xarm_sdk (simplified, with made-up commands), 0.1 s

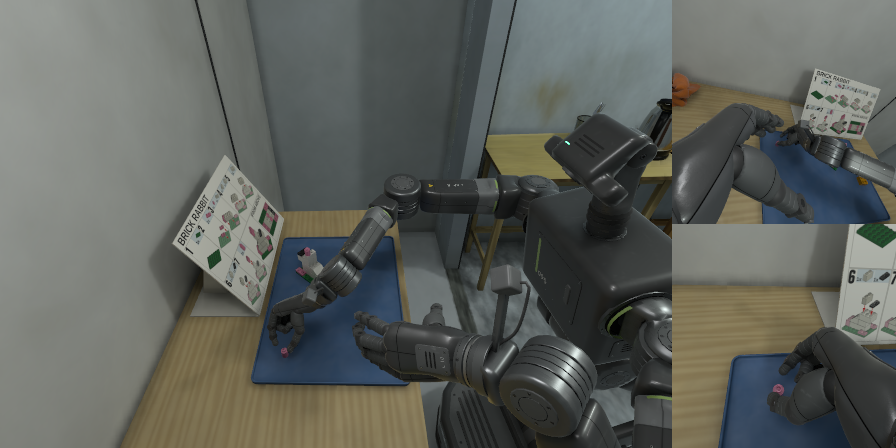R 721 0 49, 26 44 -86, 86 -50 0, 13, tips 16 27 124, 15 67 125, 7 43 74, -10 40 66, -21 39 59. L 501 167 336, 0 -84 -54, -100 -3 4, 96, tips 15 12 123, 21 -106 124, 4 -106 125, -13 -107 122, -28 -104 102. Camera 597 504 789, -3 -78 -62, -99 8 -6
right.set_servo_cartesian([721.4, -0.4, 49.0, -179.8, -30.9, 59.6])
right.set_gripper_position(114)
right.move_thumb(15.6, 27.2, 124.3)
right.move_index(15.4, 67.2, 125.3)
right.move_middle(6.7, 42.9, 73.7)
right.move_ring(-9.7, 39.9, 65.9)
right.move_little(-21.0, 39.3, 59.3)
left.set_servo_cartesian([500.6, 167.2, 335.7, 176.1, -57.5, -85.2])
left.set_gripper_position(850)
left.move_thumb(15.0, 11.9, 123.1)
left.move_index(21.1, -105.6, 124.2)
left.move_middle(4.0, -106.2, 125.3)
left.move_ring(-12.6, -106.9, 121.5)
left.move_little(-28.1, -104.4, 102.2)

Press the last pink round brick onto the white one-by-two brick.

right.set_servo_cartesian([722.4, -0.9, 39.8, -180.6, -31.1, 60.5])
right.set_gripper_position(116)
right.move_thumb(15.7, 27.1, 124.3)
right.move_index(15.5, 66.6, 125.3)
right.move_middle(6.7, 43.0, 73.9)
right.move_ring(-9.8, 39.8, 65.9)
right.move_little(-21.6, 39.4, 58.9)
left.set_servo_cartesian([500.6, 167.3, 335.7, 176.3, -57.5, -85.3])
